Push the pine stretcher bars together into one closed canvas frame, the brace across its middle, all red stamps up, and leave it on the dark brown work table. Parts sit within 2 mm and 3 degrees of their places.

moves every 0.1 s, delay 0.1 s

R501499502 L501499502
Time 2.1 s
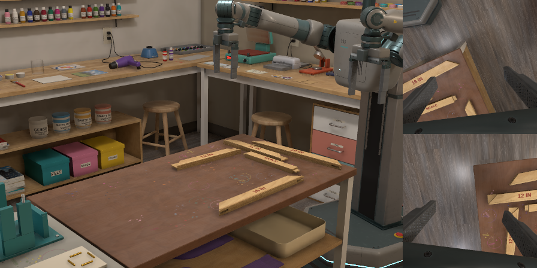C517 R523606801500600500546500411128e553551880 L637604694500600500546500411128e721549702

B502500501
B508502504
L500499501 B516504507
R499501499 B524506511
B532507514
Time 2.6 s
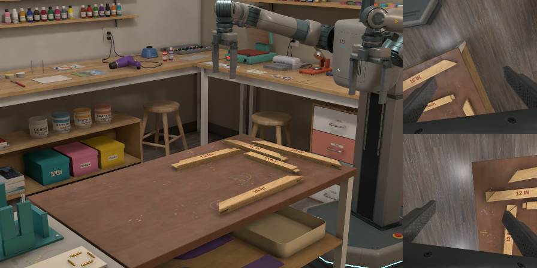C517 R521605796500600500547500412128e550551876 L637604691500600500547500412128e721549701

B539509517
B544511520
B547512522
B551512523
B553513524
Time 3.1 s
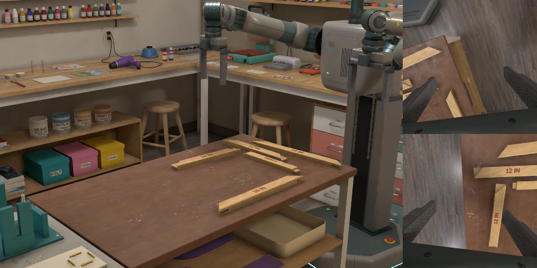C517 R509606768500600500554500416128e534551852 L632604671500600500553500415128e715549688

B554514525
B553513524
B551512524
B548512522
B544511520
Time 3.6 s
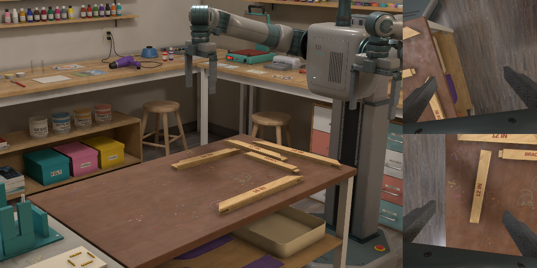C517 R497606731500600500561500421128e514551818 L628604647500600500561500421128e710550671

B539509518
B533508516
B526506512
B518504508
B510502505
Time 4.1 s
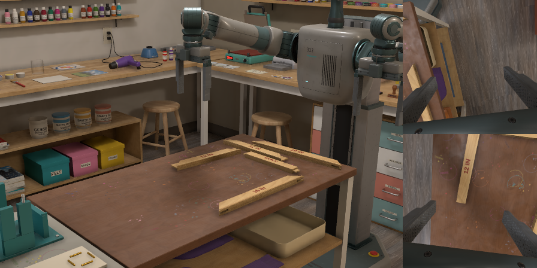C517 R491606707500600501565500424128e502551793 L627604630500600500565500424128e707550659

hold
hold
hold
hold
hold
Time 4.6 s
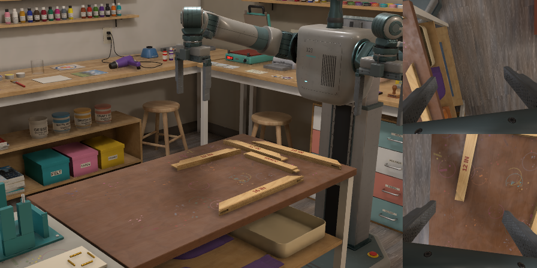C517 R491605706500600500566500425128e501551790 L627604630500600500566500425128e707549657

hold
hold
hold
R507506510499506500460 L490505503500511500460
R513516519499513500460 L477514504499523500460
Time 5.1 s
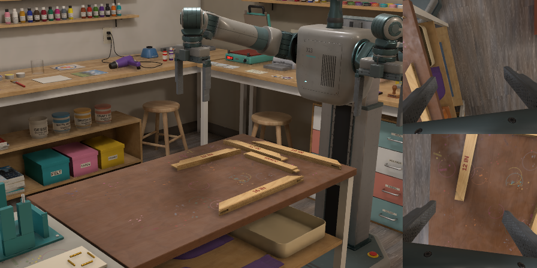C517 R491606706500600500566500425128e501551790 L627604630500600500565500424127e707549657

R522529533500522500460 L459525506499540500460
R528537543500529500466 L447532508499552501474e455497487
R534543550500534499500 L439537510500561501500e445499486
R538545553500537499500 L437540510500564501500e441502487
R540547554500538499500 L436541510500566501500e437507488
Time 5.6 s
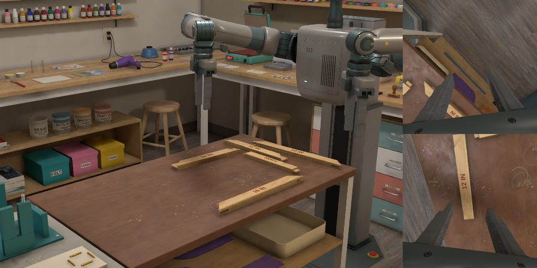C517 R501620721499600500534500406062e493555804 L608616632500600500504500400061e693548653

R540547555500538499500 L435541509499566501500e435511490
R539547555500538499500 L435541510499566501500e433515492
R539547555500538498500 L434541510499566501500e432519495
R539547554500538498500 L434541510499566501500e432523498
R539547554500538499500 L434541509499566501500e431528501
